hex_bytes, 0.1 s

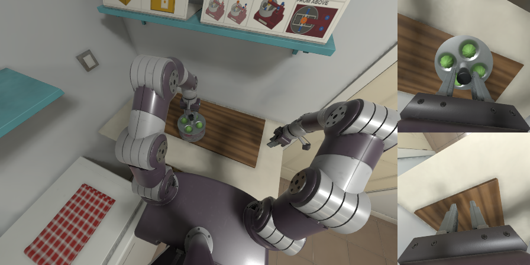R 396 636 343, -16 98 14, -61 1 -79, 30. L -43 580 479, 0 100 0, -97 0 24, 37. Base. Head 18 57. Camera 770, 0 84 54, 100 0 0

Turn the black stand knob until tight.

800800800800800800AE88008008008008008009AE800800800800800
